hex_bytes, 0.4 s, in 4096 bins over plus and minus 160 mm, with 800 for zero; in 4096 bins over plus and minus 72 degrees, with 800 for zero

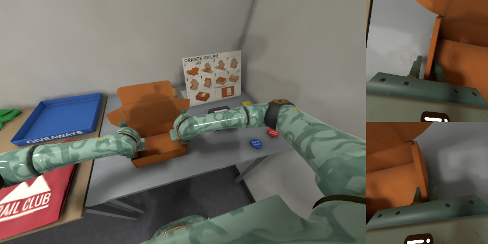R -11 522 349, -11 91 40, 96 0 28, 9. L -231 516 281, -25 89 37, 95 15 26, 27. Base. Head -16 49. Camera 548, 0 76 65, 100 0 0

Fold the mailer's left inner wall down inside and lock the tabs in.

8057FC804800800800F387FC7E38058067FE804C40800800800800800
